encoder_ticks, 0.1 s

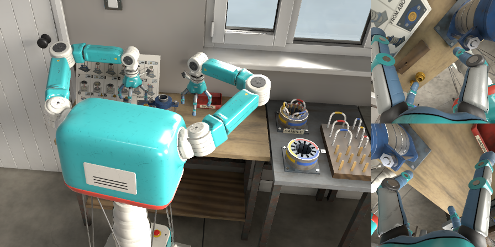R joints 96 57 -73 108 -78 89 -28, 445 -172 178, 1 2 -100, 16 -99 -2, 100, tips 0 -57 123, 95 0 109, 0 57 123, -95 0 109. L joints 99 49 -72 111 -76 90 2, 403 111 180, -1 0 -100, 15 -99 0, 100, tips 0 57 123, 96 0 109, 0 -56 123, -97 0 108. Torso joints 324. Camera -933 -469 1247, 74 18 -65, 25 -97 2
3135,2699,1219,3273,1160,3066,1728,100,0,-57,123,95,0,109,0,57,123,-95,0,109,3171,2602,1224,3310,1178,3074,2071,100,0,57,123,96,0,109,0,-56,123,-97,0,108,324

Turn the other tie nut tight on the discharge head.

3147,2646,1215,3228,1155,3069,1736,101,0,-57,123,97,0,108,0,57,123,-97,0,108,3183,2569,1224,3319,1180,3070,2118,101,0,58,123,96,0,109,0,-56,123,-96,0,108,325
